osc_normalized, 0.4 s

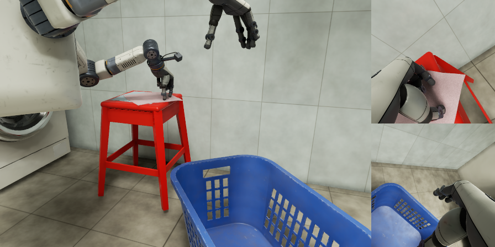R 457 -150 691, -1 0 -100, 100 4 -1, 96, tips 15 -12 123, 21 106 124, 4 106 125, -13 107 122, -28 104 102. L 470 308 466, 1 0 -100, -71 -71 0, 25, tips 14 -18 124, 15 -74 125, 6 -43 74, -10 -40 66, -22 -39 59. Camera 46 -766 715, 41 86 -31, 90 -43 -1

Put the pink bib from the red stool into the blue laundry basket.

[0.000, 0.000, 0.000, 0.000, 0.000, 0.000, -1.00, 0.000, 0.000, 0.000, 0.000, 0.000, 0.000, 0.000, 0.000, 0.000, 0.000, 0.000, 0.000, 0.000, 0.000, 0.000, -0.001, -0.001, 0.041, 0.000, 0.000, 0.000, 0.62, 0.002, -0.030, 0.002, 0.000, 0.033, -0.001, 0.000, 0.000, 0.000, 0.000, 0.000, 0.000, 0.000, 0.000, 0.000]
